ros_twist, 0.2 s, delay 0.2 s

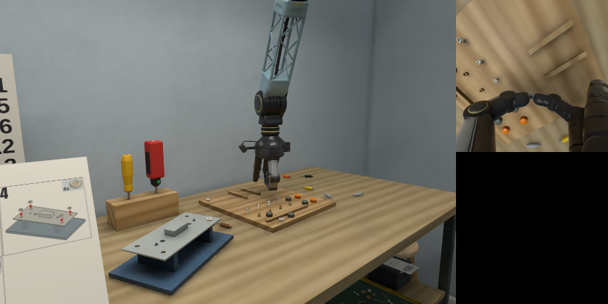R 635 -471 47, 0 0 -100, 50 -86 0, 6, tips 0 -17 158, 30 114 166, 0 12 161, -30 111 167. Camera 296 537 349, 43 -89 -17, -90 -43 -2

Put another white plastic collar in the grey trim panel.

twist: {linear: {x: 0.041, y: 0.220, z: 0.071}, angular: {x: 0.02, y: 0.01, z: 0.31}}
gripper: {position: 0.000}
thumb: {thumb_x: 0.000, thumb_y: 0.000, thumb_z: 0.000}
index: {index_x: 0.000, index_y: 0.000, index_z: 0.000}
middle: {middle_x: 0.000, middle_y: 0.000, middle_z: 0.000}
ring: {ring_x: 0.000, ring_y: 0.000, ring_z: 0.000}
